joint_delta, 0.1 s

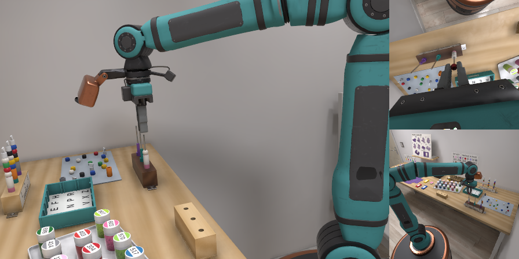R joints 54 -7 106 0 80 -35, 373 -425 163, 0 0 -100, 32 95 0, 14. Base. Camera 796 363 379, -58 -77 -25, -79 62 -6

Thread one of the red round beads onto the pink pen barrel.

R500500501500498500486 B500500500
